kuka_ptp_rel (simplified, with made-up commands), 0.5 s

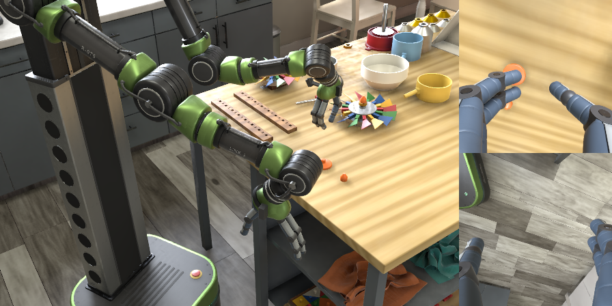R joints -4 55 21 3 -115 5, 660 -172 931, 0 0 -100, 100 0 0, 126, tips 0 -75 146, 12 74 147, -12 74 147. L joints 14 15 89 -31 -85 -122, 555 391 926, -2 -6 -100, 26 96 -6, 34, tips 0 26 145, 12 -25 146, -12 -25 146. Torso joints 722. Base. Camera 1101 -972 1810, -46 68 -56, 85 53 -6

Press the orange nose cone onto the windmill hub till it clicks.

R: PTP_REL {A1 -0.01, A2 -0.06, A3 0.13, A4 0.00, A5 -0.07, A6 0.01}
L: PTP_REL {A1 -9.33, A2 10.63, A3 -18.30, A4 -2.11, A5 3.12, A6 9.67}
L: GRIP(34.2)
